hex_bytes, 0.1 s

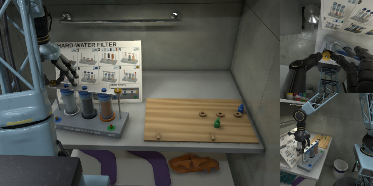R -388 580 927, 0 100 0, 100 0 9, 23, tips 0 -25 176, 30 95 176, 0 22 178, -30 94 177. Base. Camera 780, -2 58 82, 100 3 0

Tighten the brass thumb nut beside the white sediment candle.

8008008008007FDA4EF1B800800800800800800800800800800800800800800800
